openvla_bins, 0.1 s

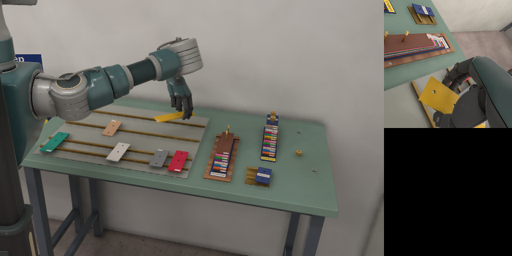R -32 -55 1478, -2 90 43, 40 40 -82, 42, tips 15 17 124, 23 74 125, 6 74 125, -10 41 63, -21 39 57. Base. Camera 768, 4 -88 -48

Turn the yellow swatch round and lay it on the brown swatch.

140 132 122 130 103 116 73 128 128 128 128 128 128 128 128 128 128 128 128 128 128 128 128 128 128
